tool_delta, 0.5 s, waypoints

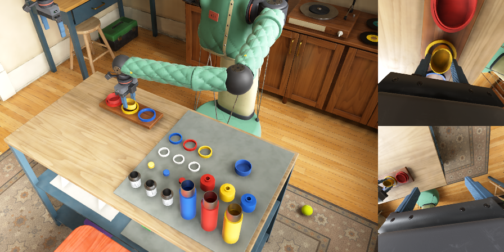R -623 752 1377, 0 100 0, -80 0 60, 110. L -292 1017 1179, 0 100 0, 52 0 85, 48. Base. Camera 1080, -1 71 71, 100 1 0

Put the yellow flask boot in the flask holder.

R500500500500500500500 L499500514500500500496 B500500500
